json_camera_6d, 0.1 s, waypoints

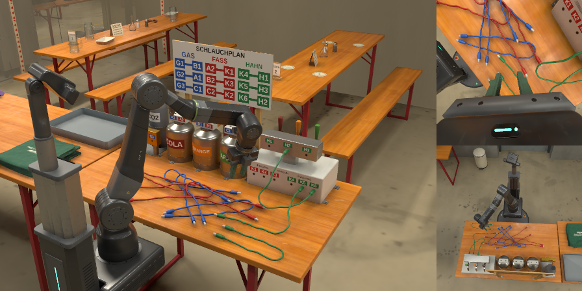R 72 105 1820, -16 75 64, 89 -17 43, 34. Base. Camera 1099, -1 -90 -43
{"arm": {"position": [0.072, 0.105, 1.820], "rotation": [-0.435, -0.633, 0.640, 0.886, -0.172, 0.431], "gripper": 0.034}, "base": [0.000, 0.000, 0.000]}

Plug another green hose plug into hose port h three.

{"arm": {"position": [0.014, 0.148, 1.852], "rotation": [-0.663, -0.606, 0.439, 0.694, -0.277, 0.665], "gripper": 0.034}, "base": [0.000, 0.000, 0.001]}
